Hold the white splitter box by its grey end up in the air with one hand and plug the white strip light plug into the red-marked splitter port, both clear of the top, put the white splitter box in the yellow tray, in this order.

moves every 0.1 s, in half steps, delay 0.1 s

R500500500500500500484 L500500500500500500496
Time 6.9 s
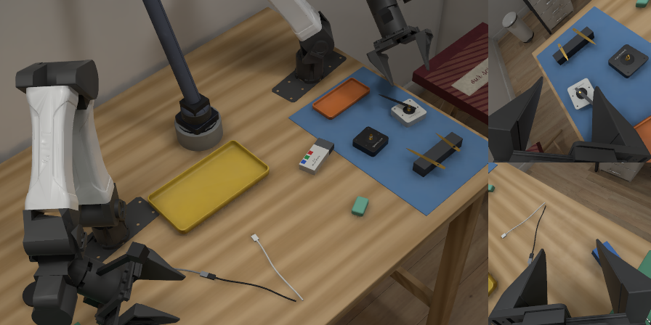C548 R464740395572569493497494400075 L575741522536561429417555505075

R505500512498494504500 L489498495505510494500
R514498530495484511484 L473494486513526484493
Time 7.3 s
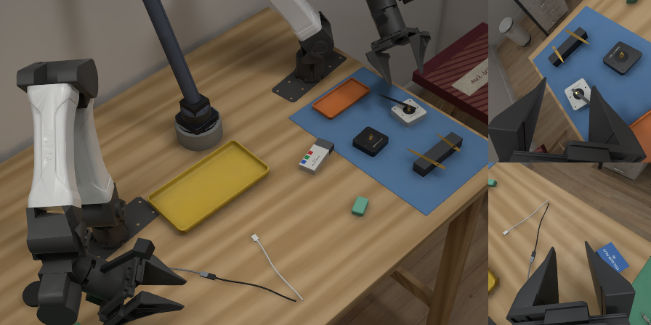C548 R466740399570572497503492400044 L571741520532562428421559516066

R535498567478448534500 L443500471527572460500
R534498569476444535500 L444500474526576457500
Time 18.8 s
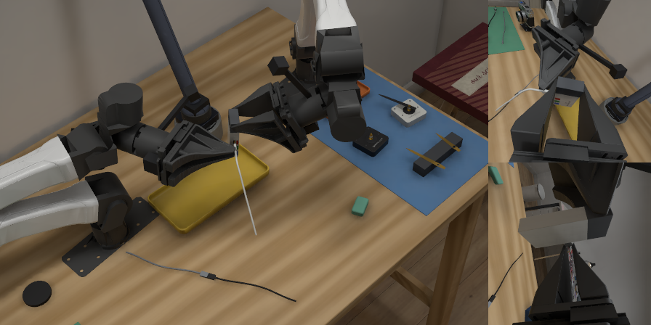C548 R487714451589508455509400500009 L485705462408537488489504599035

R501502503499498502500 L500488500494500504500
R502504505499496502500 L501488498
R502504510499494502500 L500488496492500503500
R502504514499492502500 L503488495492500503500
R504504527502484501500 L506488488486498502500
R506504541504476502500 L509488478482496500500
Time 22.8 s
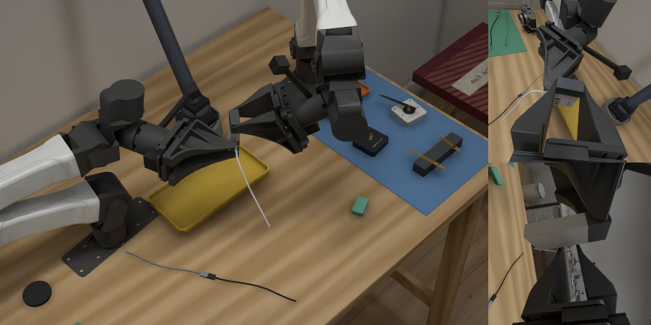C548 R487714452588509454510401500027 L485704461408537487488506599035

hold
R496496498
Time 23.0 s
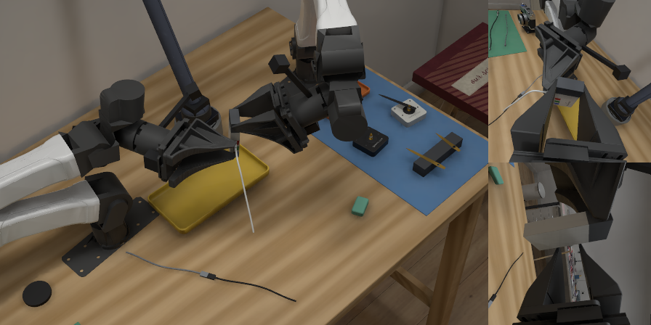C548 R487714451588509454510401500027 L485704461408537487489506599035

R485492494501502498500 L499494497499500502500
R471488492 L498496499497502501500
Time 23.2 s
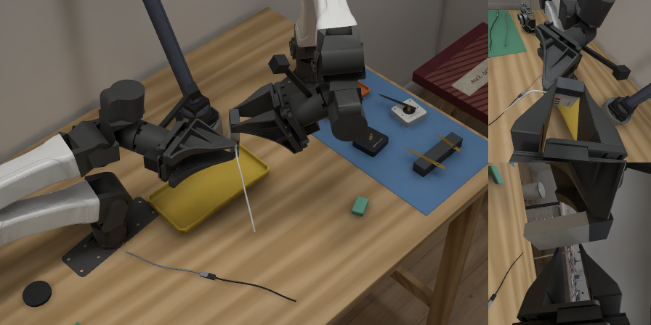C548 R487714451588509454510401500027 L485704461408537487489506599035

R464484491495498504500 L490508511486508493500
R463486490486496515513 L483520520472514485500
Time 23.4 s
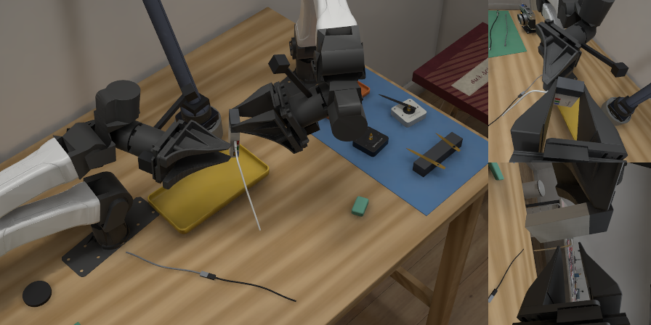C548 R484714451588509453511401500027 L485704462408537488490508599035

R467492485471494530500 L476532530459524475500
R470498485462490543500 L474536538450530470500
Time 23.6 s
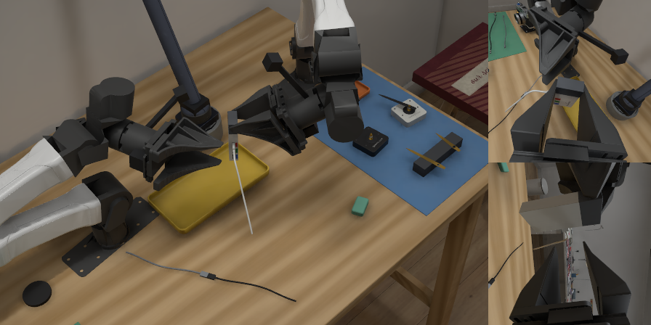C548 R480714450588513455518402507040 L483708463410542489496518598035

R473498482459486549500 L476536537445534467500
R476500481461482550500 L479536532440536467500
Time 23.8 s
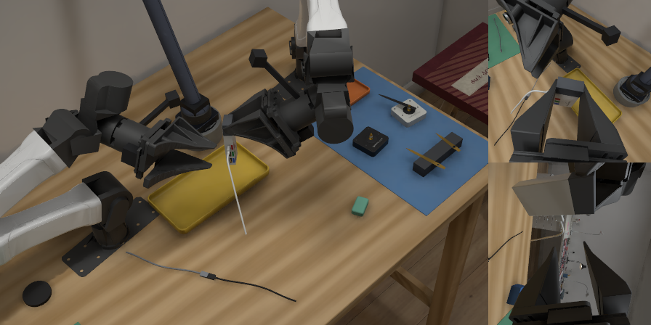C548 R478714449587520456532407521040 L481712467414550491509533594035

R480496478469482543500 L481536528440538467500
R481494479477482536500 L481536528440540467500
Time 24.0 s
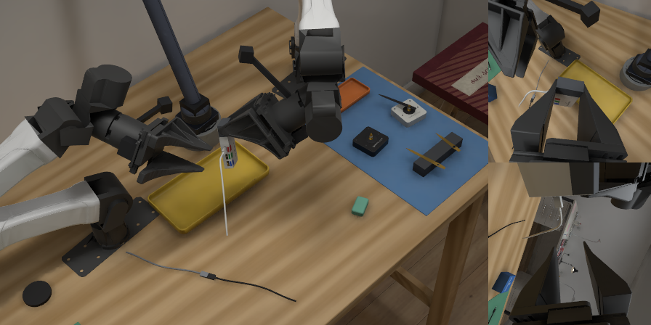C548 R476714446586528458544417534040 L479717469419558491524547585035

R485496481483484529500 L481536528442540468500
R489502483484484528500 L482538527442542468500
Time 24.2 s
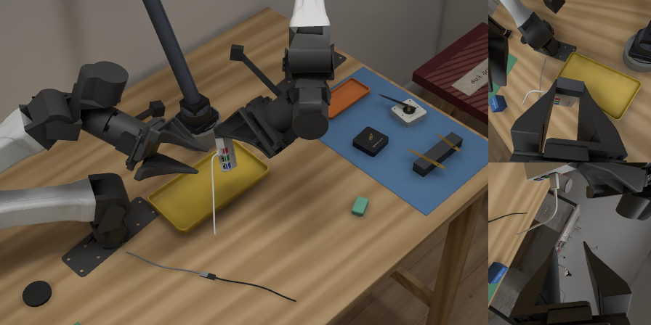C548 R474712444586533460549423542040 L477721472425565491541558571035

R490506484487486525500 L484536523444542469500
R489504481490486520500 L485536521444544469500
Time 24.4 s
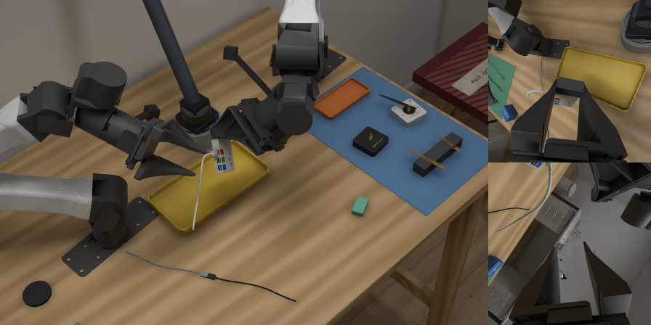C548 R474712443585537463552430549040 L476726474431571489556563553035

R489504481493486519500 L486536518444546469500
R489502478492486516500 L487536516444546469500
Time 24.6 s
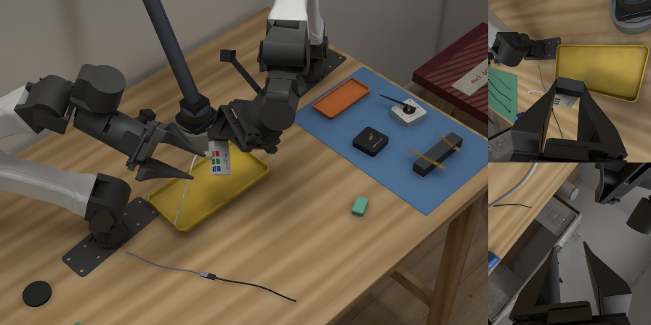C548 R473713440585540465553435554040 L474730476437576486569564533035

R490504479493486514500 L488536514446546470500
R489504477495486511500 L489534512448546469500
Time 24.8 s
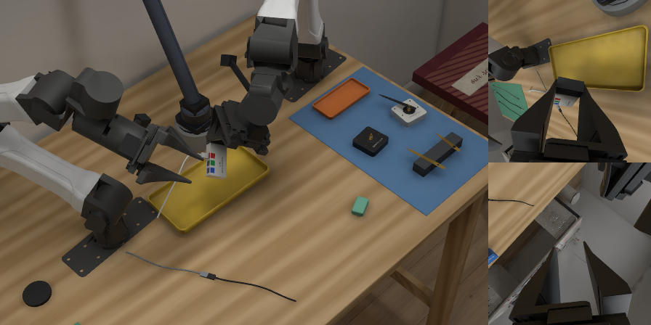C548 R472713438584543468554439558040 L473735478443580482580559511035

R492502476494486508500 L491534509448546469500
R496498473492486503500 L491532504449546467500
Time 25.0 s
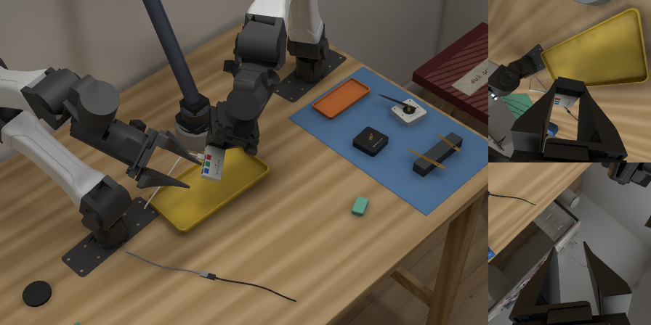C548 R471714436584546471553442562040 L473739479449583478586550490035

R500494473492488498500 L494532504449548467500
R501490476493492496500 L493532501449548467500
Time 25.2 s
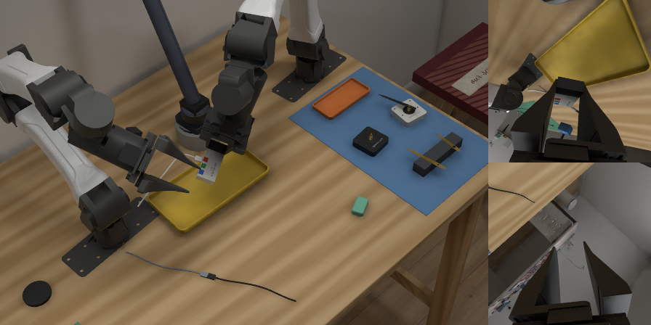C548 R471714433585545474550444567040 L472743479455585473588537469035

R502490483 L495530502455542470500
L496528500462536474500
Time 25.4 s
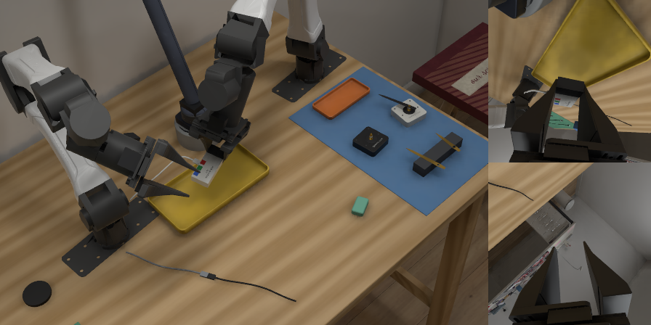C548 R471714432586544475548445568040 L472747480460585467585521451035

R503488495 L497536501474526480500
L500542500486516488500
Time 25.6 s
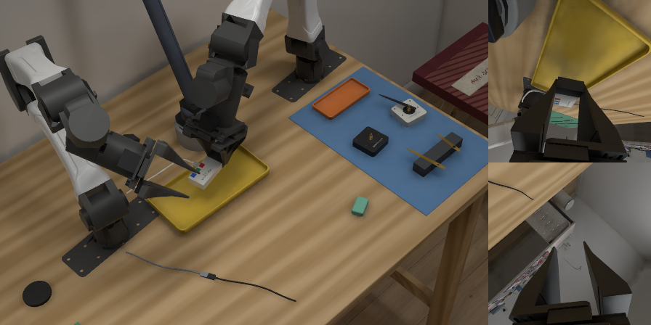C548 R471714431586544475548445568040 L472751480464585462580508441035

L498528499
L497514496
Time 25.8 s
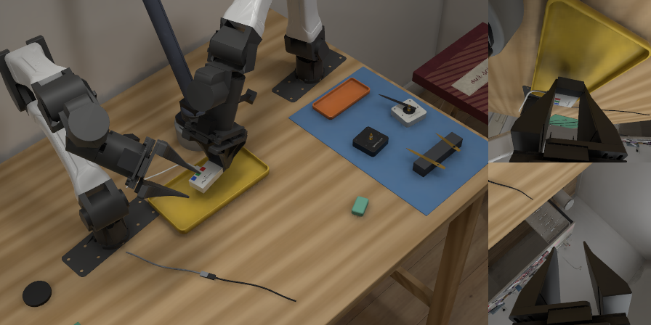C548 R471714431586544475548445568040 L472755481465585461578503438035

hold
hold
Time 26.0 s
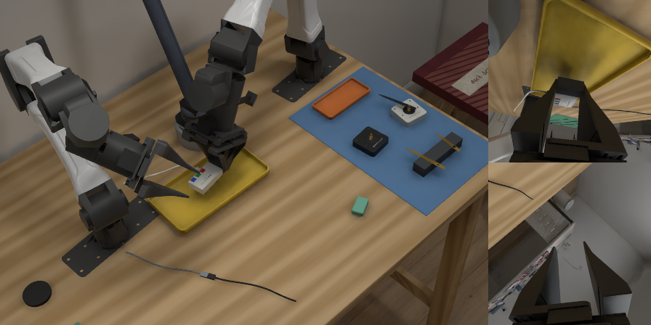C548 R471714431586544475548445568040 L472755480464585460578503437035

L500508500499502497500
hold
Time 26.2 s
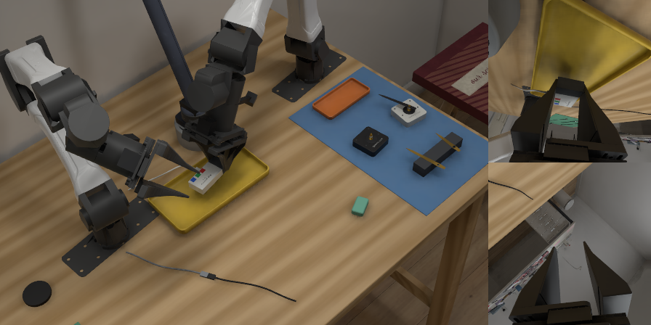C548 R471714431586544475548445568040 L472755480465585460578503437035

hold
L496522498498502499500
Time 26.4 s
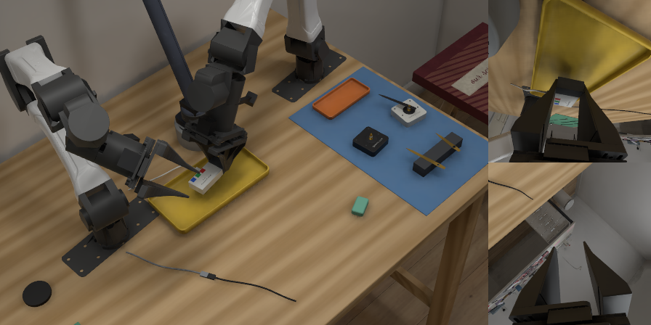C548 R471714431586544475548445568040 L472755480465585460578503437035

L493534496496502498500
L494544495496502498500
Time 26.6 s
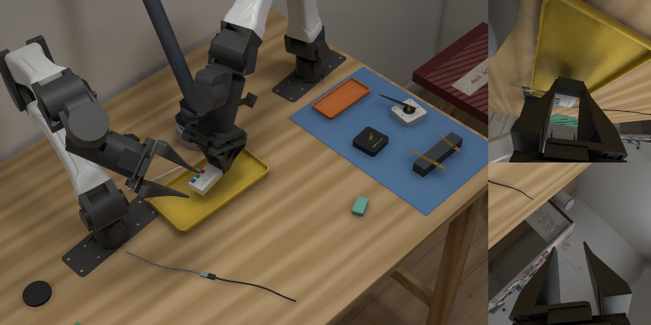C548 R471714431586544475548445568040 L471756480464584460578503437035

L496544495
L497540496
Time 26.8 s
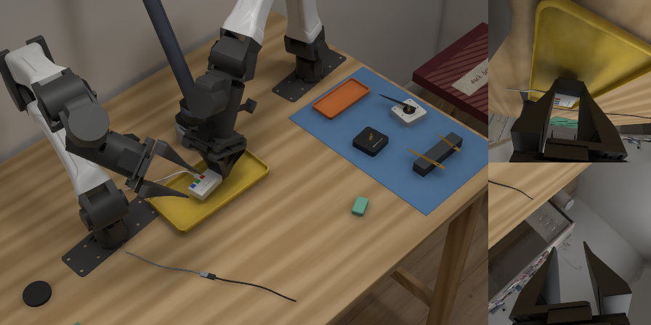C548 R471714431586544475548445568040 L471760480464584459578502437035

L497532496
L499526497
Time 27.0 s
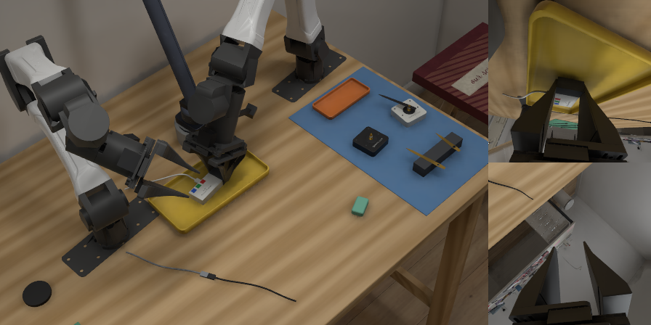C548 R471714431586544475548445568040 L470762479464584459578502437035

L503530504
L504530509503502495500
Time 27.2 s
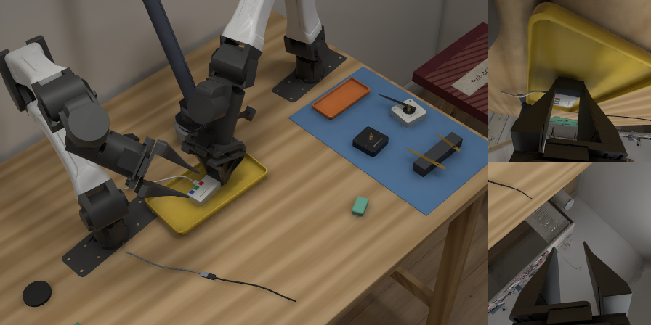C548 R471714431586544475548445568040 L470762478463582457578502437035

hold
hold
L504514506501500498500
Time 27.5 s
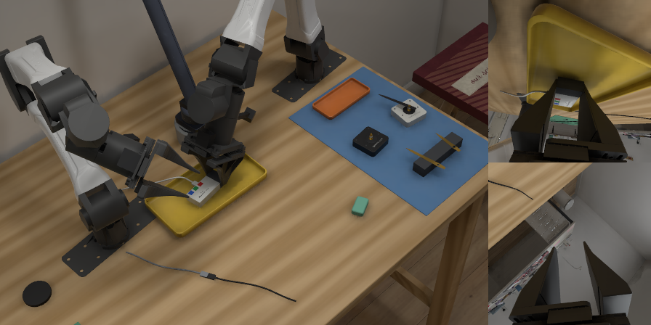C548 R471714431586544475548445568040 L469762478463582456578502437035

L498498499499500502519
L498496499499502502500
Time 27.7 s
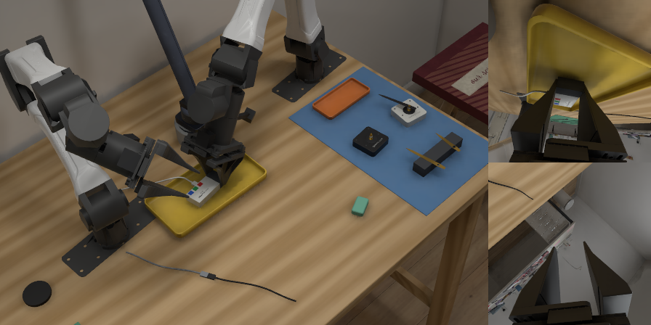C548 R471714431586544475548445568040 L469762477462581456578502437035

L497498501499502502500
hold
hold
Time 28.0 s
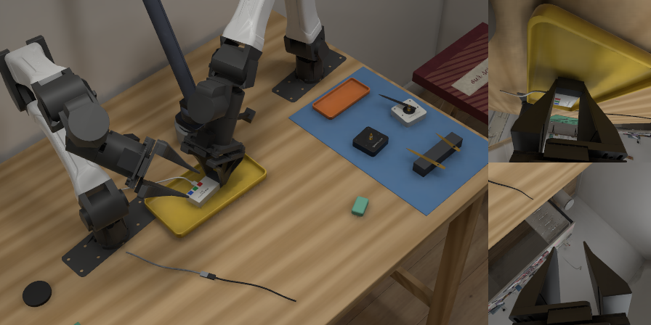C548 R471714431586544475548445568040 L469762477462581456578502437035

L497498501
L497492501
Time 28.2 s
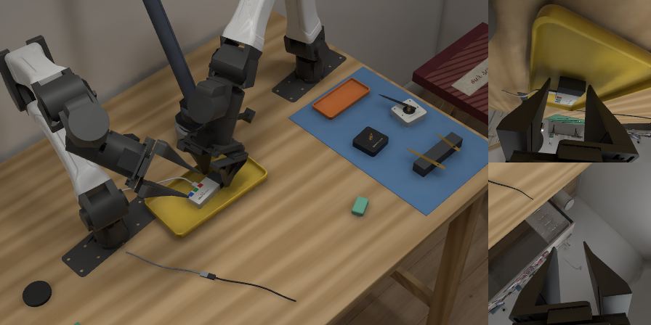C548 R471714431586544475548445568040 L469762477462581456578502437054

L500466496
L503434495496500503500
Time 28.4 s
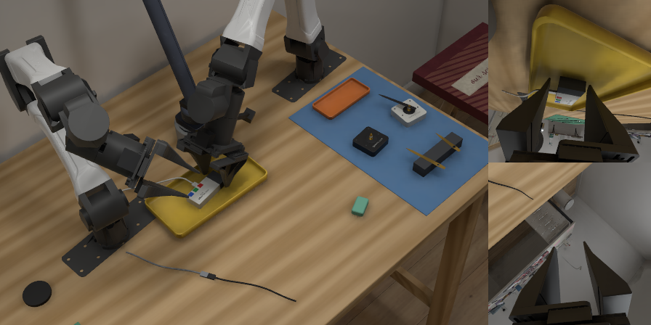C548 R471714431586544475548445568040 L469762477462581456578502437054

L509398500
L522380509
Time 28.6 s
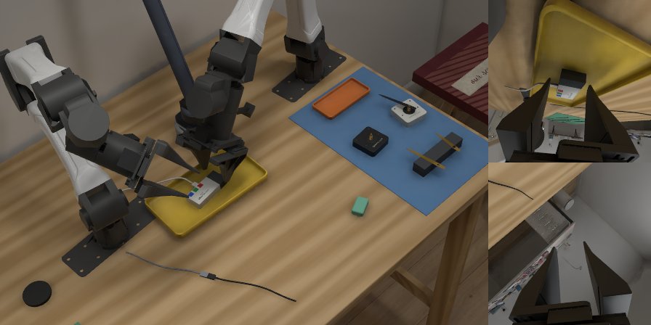C548 R471714431586544475548445568040 L470756477462582456578502437054

L541382525496502503500
L553396541
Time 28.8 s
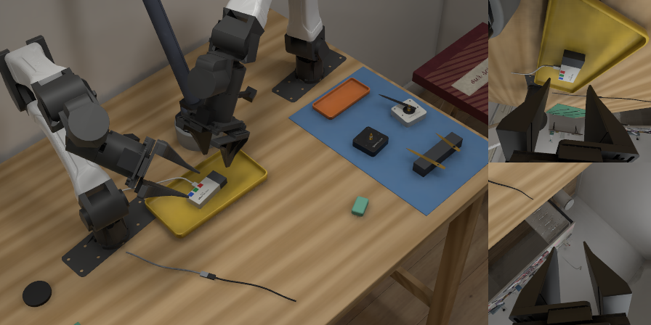C548 R471714431586544475548445568040 L472745479462581455578502437054

L554428548500502500500
L545456543
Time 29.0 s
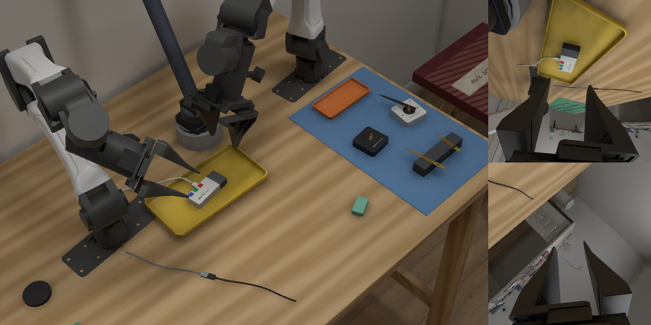C548 R471714431586544475548445568040 L478737483462581455578502437054

L528478528502502501500
hold
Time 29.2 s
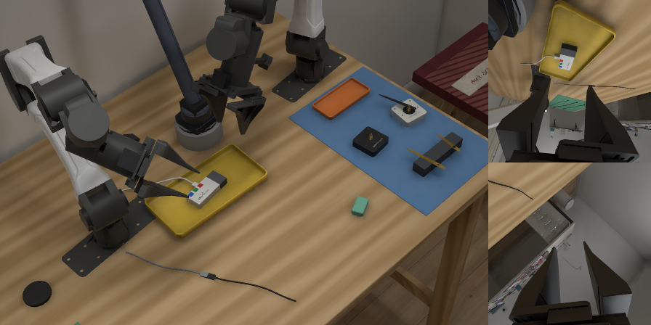C548 R471714431586544475548445568040 L481733486461581455577502437054

hold
L505500507501500498500
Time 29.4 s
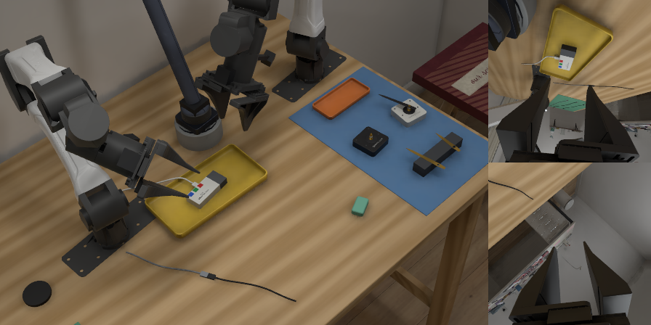C548 R471714431586544475548445568040 L482733487461581456577502437054

hold
hold
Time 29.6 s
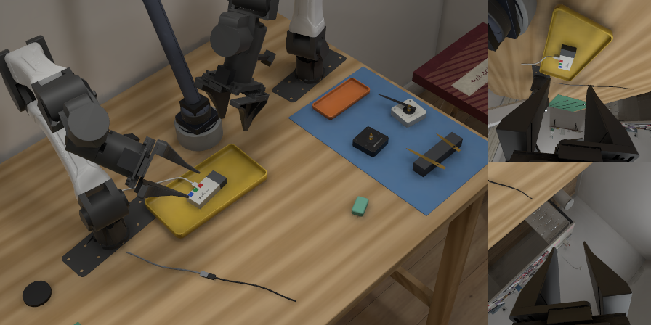C548 R471714431586544475548445568040 L482733487461581456577502437054

hold
hold
